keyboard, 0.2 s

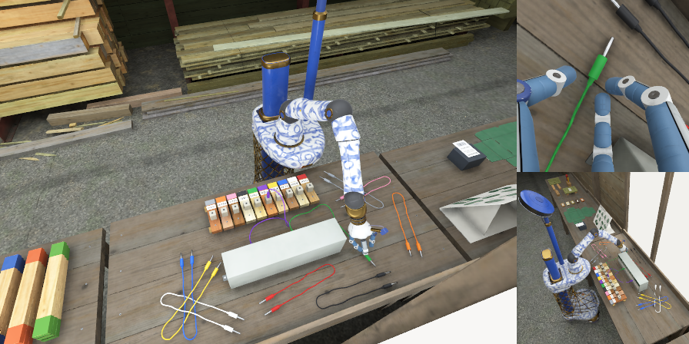R 402 1044 441, 28 87 -41, -87 4 -50, 26, tips 0 -40 146, 10 6 147, -10 5 147. Base. Camera 1092, -2 77 64, 100 3 0

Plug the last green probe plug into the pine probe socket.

> d2 f11 s5 x9 thumb 0 4 1 index -5 -2 0 middle 5 -2 0
